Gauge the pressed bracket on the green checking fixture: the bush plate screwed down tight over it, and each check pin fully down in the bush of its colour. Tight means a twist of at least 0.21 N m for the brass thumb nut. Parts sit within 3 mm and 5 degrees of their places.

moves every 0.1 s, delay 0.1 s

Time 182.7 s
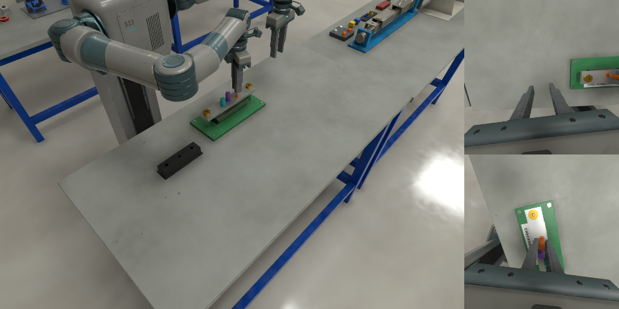C549 R505684495500600500541500409018e464618421 L547672539500600500436500423040e543615622

R499505500
R499505500
R499505500
R499506500
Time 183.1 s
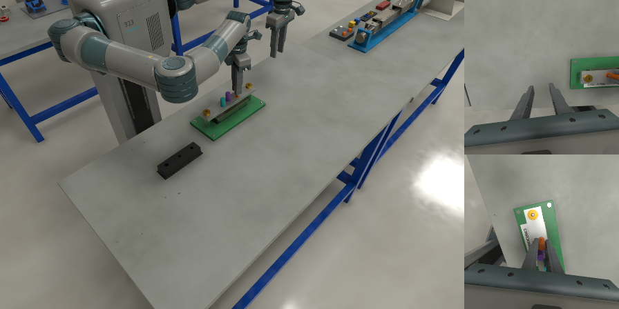C549 R506687495500600500541500409018e464620421 L547672539500600500436500423040e543615622

R499506500
R499506500
R499505500
R498505500
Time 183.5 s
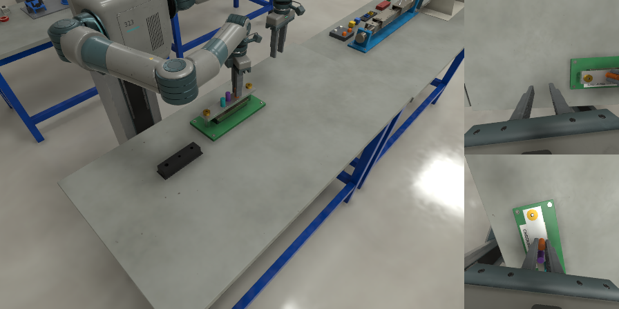C549 R506689495500600500541500409018e464622421 L547672539500600500436500423040e543615622

R498503500
hold
R499500499
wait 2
R499500500500500499515
